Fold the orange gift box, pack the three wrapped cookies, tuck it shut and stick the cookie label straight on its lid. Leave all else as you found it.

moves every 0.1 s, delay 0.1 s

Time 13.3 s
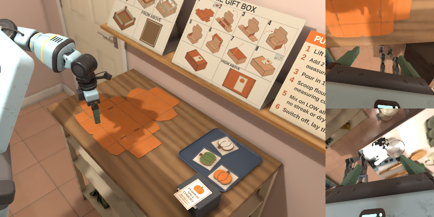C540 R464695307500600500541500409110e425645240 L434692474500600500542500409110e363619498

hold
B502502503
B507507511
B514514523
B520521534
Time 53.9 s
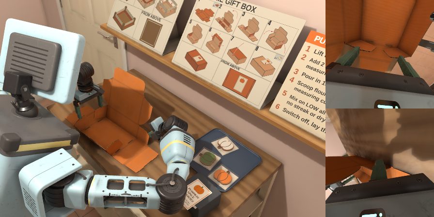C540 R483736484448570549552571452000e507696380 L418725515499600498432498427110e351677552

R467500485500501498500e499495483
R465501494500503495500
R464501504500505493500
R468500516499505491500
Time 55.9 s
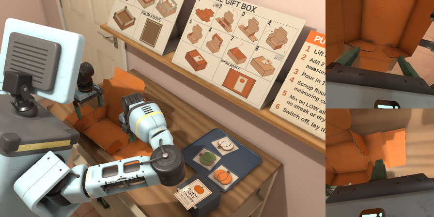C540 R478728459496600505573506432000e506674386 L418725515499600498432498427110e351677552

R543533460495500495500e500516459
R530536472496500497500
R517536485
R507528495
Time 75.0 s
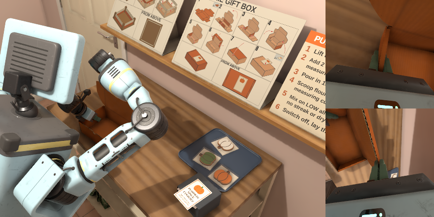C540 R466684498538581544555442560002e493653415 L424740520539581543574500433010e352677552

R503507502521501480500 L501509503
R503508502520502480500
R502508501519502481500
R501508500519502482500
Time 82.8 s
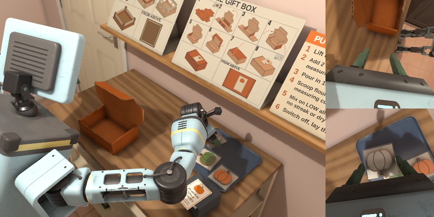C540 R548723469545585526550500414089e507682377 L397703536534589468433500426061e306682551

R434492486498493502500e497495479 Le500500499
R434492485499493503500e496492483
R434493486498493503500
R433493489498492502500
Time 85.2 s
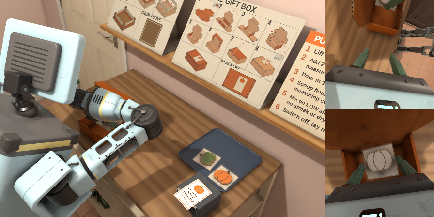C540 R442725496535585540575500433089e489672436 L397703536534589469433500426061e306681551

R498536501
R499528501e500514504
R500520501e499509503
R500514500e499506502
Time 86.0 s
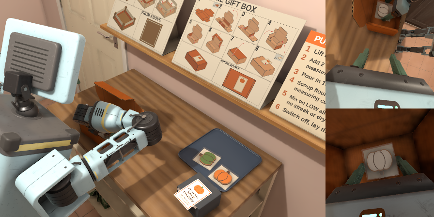C540 R441741497535585540575500433099e489680438 L397703536534589468433500426061e306681551

hold
hold
hold
R500489500
R500476499
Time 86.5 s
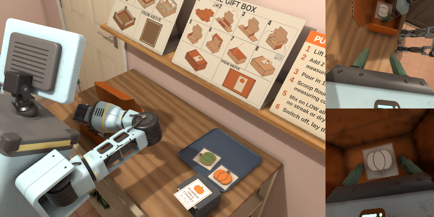C540 R441740497535585540575500433104e489679438 L397703536534589468433500426061e306681551

R499458496e500474493
R501446492e503467487
R511453482499500501500e512474475
R525469471498500502500e521486462
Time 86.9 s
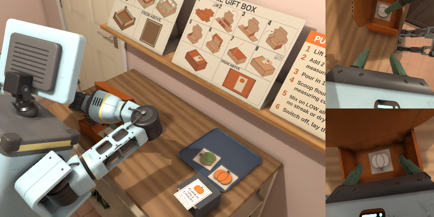C540 R443720493535585540575500433104e491668432 L397702536534588469433500426061e306681551

R537485460497500503500e529497447
R545494455496500503500e531505436
R548498453496501503500e528509428
R550499455497504503503e520511427
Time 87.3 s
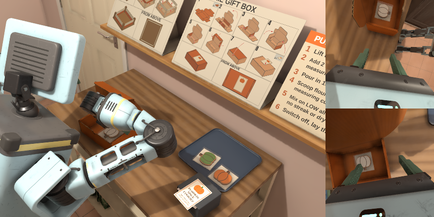C540 R461716475531588536575501433104e503669405 L397703536534589468433500426061e306681551

R556500464498513501500
R561502474498522500500
R564504482498529499500
R566504487499534498500e501505484
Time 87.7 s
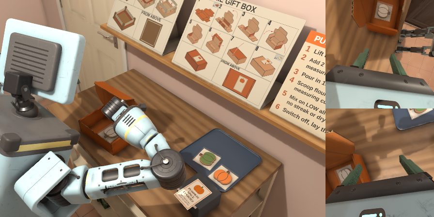C540 R486716462538589524553500415107e507674384 L397702536534589469433500426061e306681551

R567506492500537497500e500503497
R567508495500540496500e501503506
R567512498499543496500
R566514502499544496500
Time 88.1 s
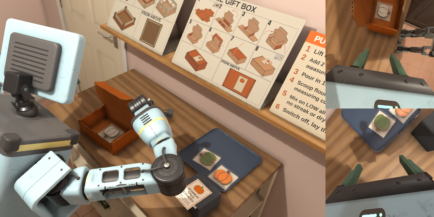C540 R515719459548587497497498400107e507676386 L397702536534589469433500426061e306681551

R561515504500542497500
R555513504500539497500
R546511502500532497500e497504532
R534509503500524497500e496501527
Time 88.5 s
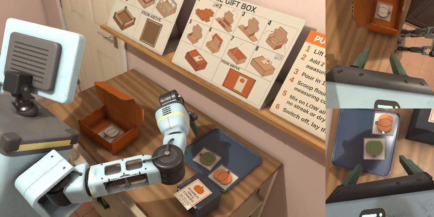C540 R538725460541586470444498417107e506679399 L397703536534589469433500426061e306681551

R521504503500514497500e496502519
R508502502500506498500
hold
hold
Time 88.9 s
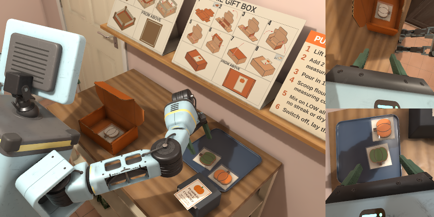C540 R543726461539585465433500425107e505680404 L397702536534589469433500426061e306682551

R501502500
R505510498
R509520495500499500500
R511526493
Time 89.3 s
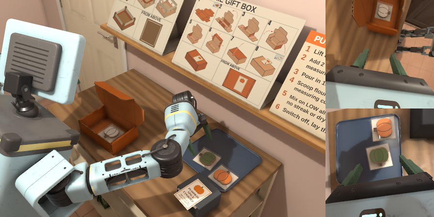C540 R545731460540585465434500425107e506682403 L397703536534589469433500426061e306682551

R512527493500499500500
R510523494
R507517495
R503509497
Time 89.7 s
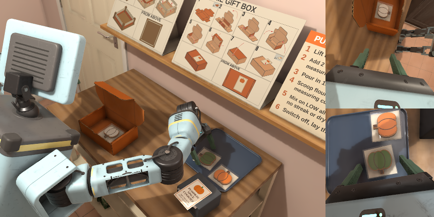C540 R550741457540585466435500424107e506687401 L397703536534589469433500426061e306682551

R501503499500500499476
hold
R499500500500500500500
hold
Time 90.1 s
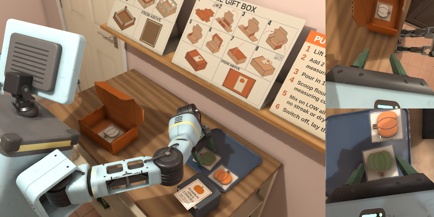C540 R550741457540585466435501424089e507687401 L397703536534589469433500426061e306682551

R500500500
hold
R500500500500500500490
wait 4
R499490501e499491500
R496479503
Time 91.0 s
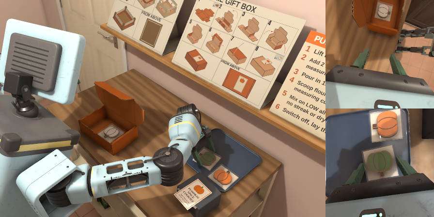C540 R550741457540585466435500424089e506686401 L397703536534589469433500426061e306681551

R486466509500497500500
R473461514500493501500
R462466511500483501500
R454479503500474502500
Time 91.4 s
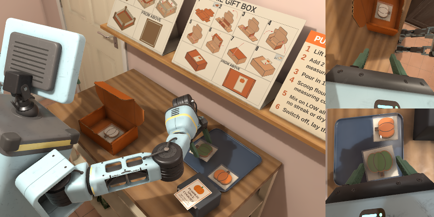C540 R542726461542585470441501419089e506679400 L397703536534589468433500426061e306681551

R449486497500467503500e503490468 Le500500499
R443487496500462503500e501489468
R438488496499459503500
R437489498499459503500
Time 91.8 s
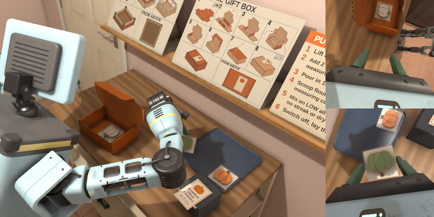C540 R515719460550587497497499400089e507676386 L397702536534589469433500426061e306681551

R437492502499461504500
R437494506500464504500e499493495
R437496510500466503500
R436497512500467502500
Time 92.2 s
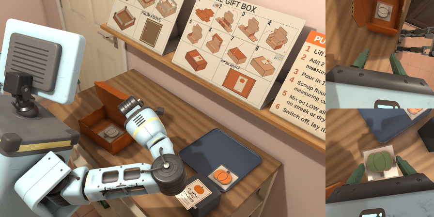C540 R491716461542588520544499410089e506673384 L397702536534589468433500426061e306681550

R439500518500472502500
R442502528501480501500e495491545
R447504537502488500500e488490560 Le501504501
R453505544503495498500e483493566
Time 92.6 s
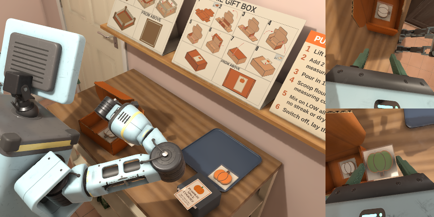C540 R466716471532589534573500431089e504670403 L397702536534589469433500426061e306681551

R457506547503498498500e476496567
R458506546504499497500e472496562
R465505539504500498500e471496550
R475503528503500499500e479500533
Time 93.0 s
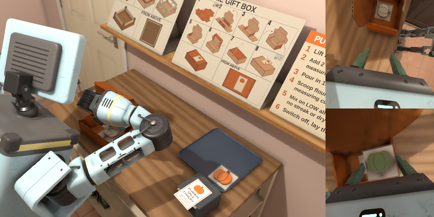C540 R447719490534586538575500434089e492668429 L397702536534589469433500426061e306682551

R486501516502500499500e488501518
R495501506
R500500501500500500500
hold
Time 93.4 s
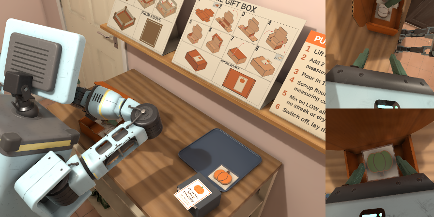C540 R442720496535584540575500433089e489668434 L397703536534589468433500426061e306682551

hold
R499512501
R498525502
R498535502
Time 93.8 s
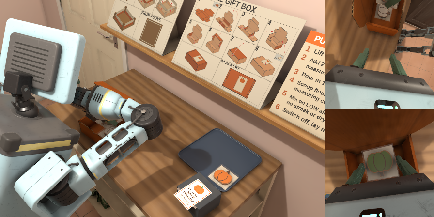C540 R442723496535585540575500433089e489671435 L397702536534589469433500426061e306682551

R498538502e499520508
R499531501e499515505
R499520500
R500509500
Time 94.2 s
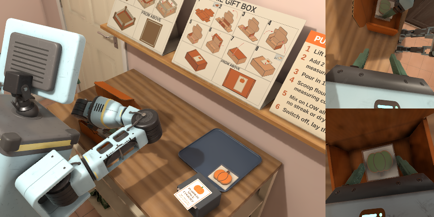C540 R441737497535585540575500433089e489678438 L397703536534589468433500426061e306682551

R500502500500500500515
hold
hold
hold
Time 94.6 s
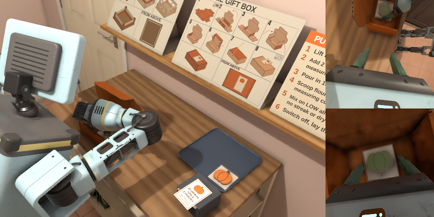C540 R441739497535585540575500434104e489679438 L397703536534589469433500426061e306682551

hold
hold
R500489500
R500476499
R500459495
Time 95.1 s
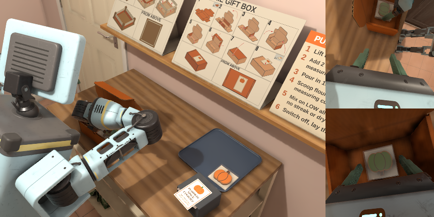C540 R441734497535585540575500434104e489676437 L397703536534589468433500426061e306682551

R503448489e503468485
R517459476499500501500
R532478464497500502500
R543492456496500503500
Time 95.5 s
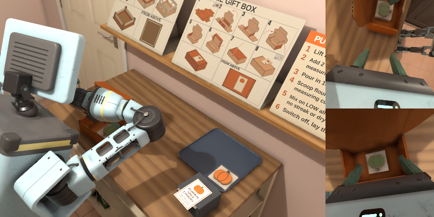C540 R448717487534586538575500434104e495668424 L397703536534588468433500426061e306682551

R548496453496501503500e531506430
R550499454497504503500e524508427
R553500458497508503503e516511430
R559501468497518501500e509511447
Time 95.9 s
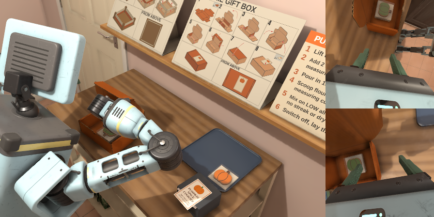C540 R469716468532589533571501430107e505671394 L397703536534589468433500426061e306682551

R564503478498529500500e504508465
R566504485499535499500e501506481
R567504487499537498500e501506489
R567502485500537498500e501506491
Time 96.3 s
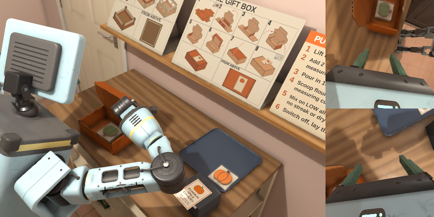C540 R497717460543589513531499405107e507674383 L397703536534589468433500426061e306682551

R566500481500537498500e500502493
R565499477500537498500
R564498475499536498500
R563500475499535498500
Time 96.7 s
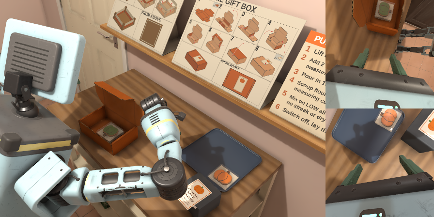C540 R525716451545588489478499402107e507676380 L397703536534589469433500426061e306682551

R563505475499535497500e501504507
R560515476500534497500e501504510
R554523478500530498500
R541523484499522498500
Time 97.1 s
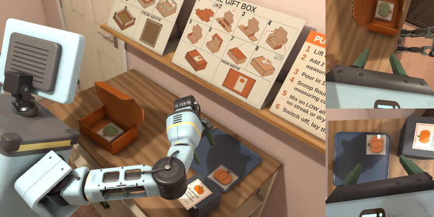C540 R550722440536588468435499424107e507678384 L397703536534589469433500426061e306682551

R527517490499515498500
R513509496
R504503499500502499500
hold
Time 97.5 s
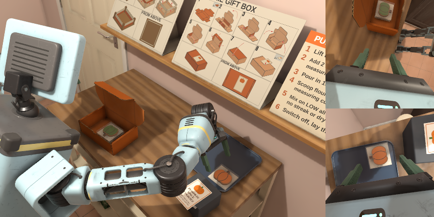C540 R558726437533587463425500434107e507681387 L397703536534589469433500426061e306682551

hold
R505510498
R509521495500499500496
R511527493
R511527492500499500494
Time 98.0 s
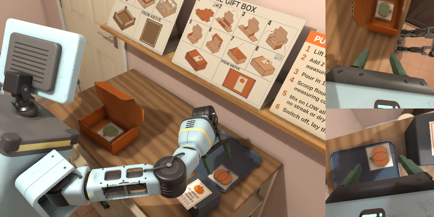C540 R560732436533587463425500433103e508684386 L397703536534589469433500426061e306682551

R509523493
R506517495e500504498
R503510497
R501502499500500499483
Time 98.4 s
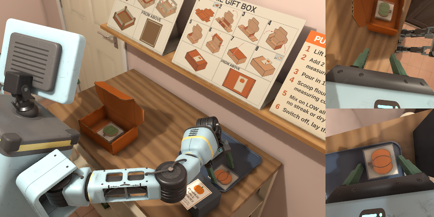C540 R563741433533587463426500433100e508686385 L397703536534589469433500426061e306682551

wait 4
R500500500500500500490
hold
hold
R499490501
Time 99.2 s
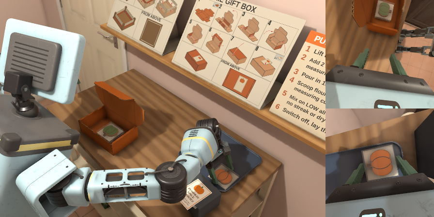C540 R563741433534587463426500433089e508687385 L397703536534589469433500426061e306682551

R496478503
R485465511501497500500
R472460519500493501500
R459468521500485501500e498485493 Le501500500
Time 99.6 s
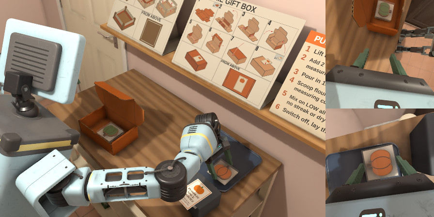C540 R559730436535587465428501430089e508682385 L397703536534589468433500426061e306682551

R449482519500476501500e498488483
R443491517500470501500
R439494518500467502500
R438494519500467502500
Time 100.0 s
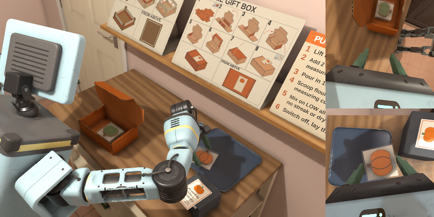C540 R537723445545587480458500409089e507679378 L397703536534589468433500426061e306682551

R438494519499467502500e499495497
R437494519499466502500e499493502
R437494520500465502500e499492505
R437495520500465503500
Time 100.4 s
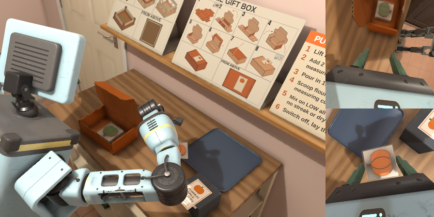C540 R510720453548588502507499400089e506676378 L397702536534589468433500426061e306682551

R437494520500465503500
R437494520500466502500
R437495520500467502500e499491524
R439497526500472501500e497488537
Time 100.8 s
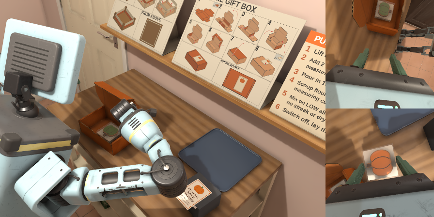C540 R483717461538589525555499417089e506673386 L397703536534589469433500426061e306682551

R443499534501480501500e493489552
R447503541502489500500e487490564
R452505546502496499500
R455506547502499498500
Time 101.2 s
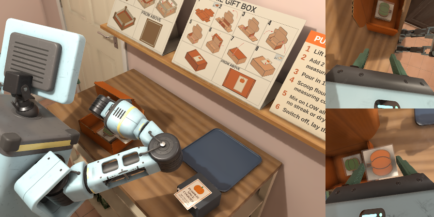C540 R459717476531589534574500433089e501669412 L397703536534589469433500426061e306682551

R458506546503499498500
R466505536e475498544
R478503524502500500500
R489501513
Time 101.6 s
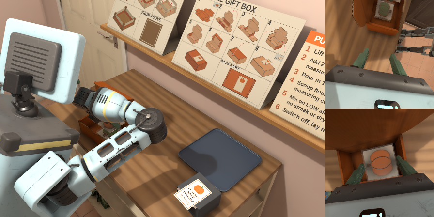C540 R443720493533587537575500433089e490668432 L397703536534589468433500426061e306682551

hold
hold
hold
R499510501
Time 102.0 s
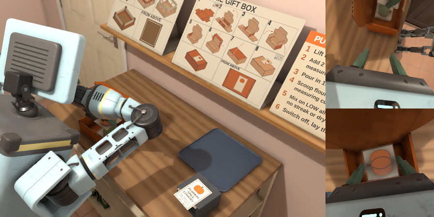C540 R441720495533587538574501433089e489668434 L397703536534589469433500426061e306682551

R498522502
R498530502500500499500
R498531502
R499525501e499513505
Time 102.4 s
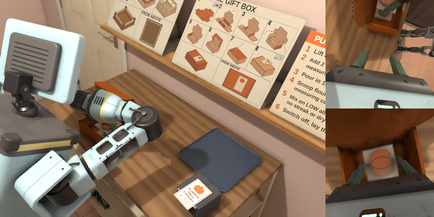C540 R441729496534586538574500433089e489675437 L397703536534589469433500426061e306682551

R500517500e501507502
R500509500e500503501
R500503500500500500515
hold
